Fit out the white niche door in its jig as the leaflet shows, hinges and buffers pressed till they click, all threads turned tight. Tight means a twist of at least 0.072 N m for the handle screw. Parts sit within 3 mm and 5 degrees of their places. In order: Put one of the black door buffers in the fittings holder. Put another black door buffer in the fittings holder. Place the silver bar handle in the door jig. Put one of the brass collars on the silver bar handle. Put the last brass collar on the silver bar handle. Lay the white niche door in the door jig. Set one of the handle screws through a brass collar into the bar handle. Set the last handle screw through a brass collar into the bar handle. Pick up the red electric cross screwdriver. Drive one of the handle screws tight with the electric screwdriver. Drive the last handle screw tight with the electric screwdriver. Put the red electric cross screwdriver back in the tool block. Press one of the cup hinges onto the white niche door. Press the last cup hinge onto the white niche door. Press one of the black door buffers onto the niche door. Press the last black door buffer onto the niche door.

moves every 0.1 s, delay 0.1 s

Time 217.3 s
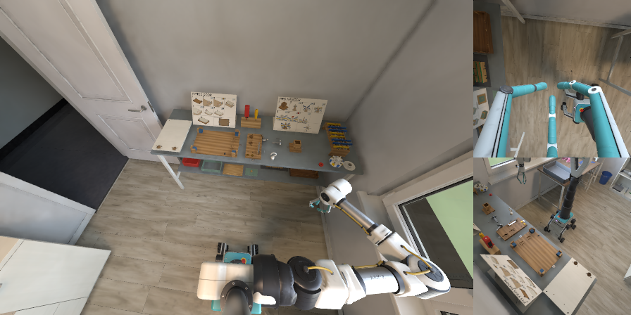C555 R625758328499600500448500415026t500481700i516510700m483510700e641661240

R499534499e500530502
R499533499e500530502
R499529499e500529501
R499528499e500528501
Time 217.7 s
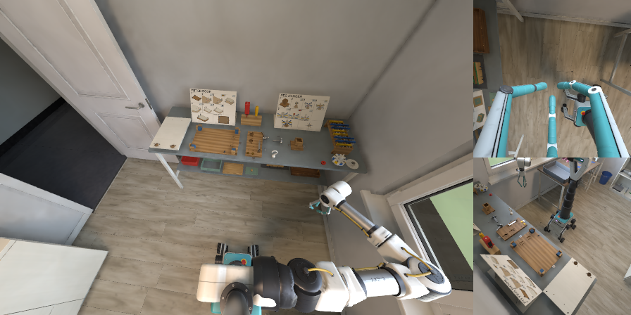C555 R625760325499600500448500415026t500481700i516510700m483510700e641661238

R499527499e500527501
R499528499e500527502
R499528499e500526502
R499527499e500525502
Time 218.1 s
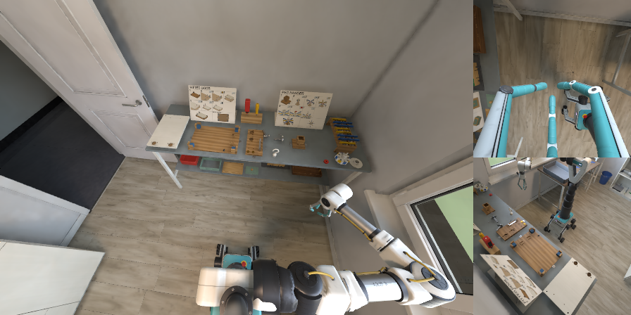C555 R625760322500600500448500415026t500481700i516510700m483510700e641660235

R499525499e500524502
R499524499499500500500e500523502
R499522499e501521502
R499521499e501519502
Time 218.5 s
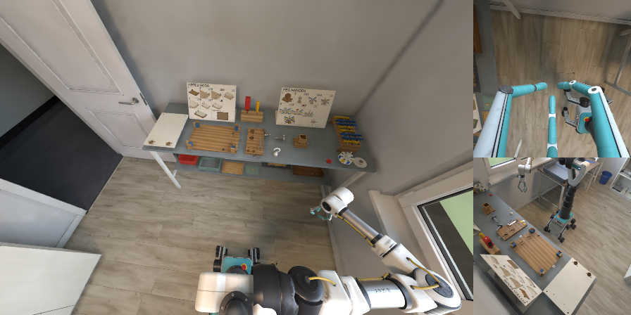C555 R625761317500600500448500415026t500481700i516510700m483510700e641659230

R499518499e501517501
R499518499e501516501
R499517499e501514501
R498516499e501513502
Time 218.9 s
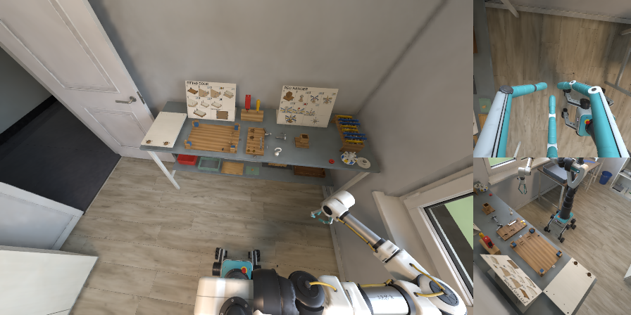C555 R624761311499600499448499415026t500481700i516510700m483510700e641659226

R498514499e501511502
R499511499e501509502
R499510499e501508502
R499509499e501507501
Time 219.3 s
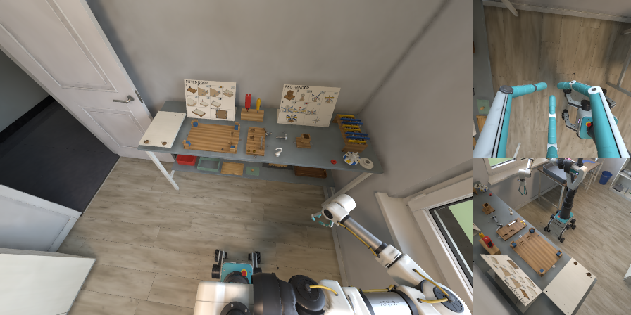C555 R624762307499600499448499415026t500481700i516510700m483510700e641658223

R499508499e501507501
R499508500e501507501
R499508499e501507501
R499509499e501507501
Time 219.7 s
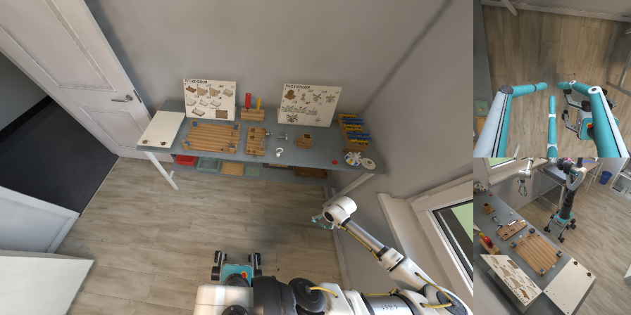C555 R624762305499600499448499415026t500481700i516510700m483510700e641657220

R499509499e501507502
R499507499e501506502
R499505500e501505501
R499505499e499505501
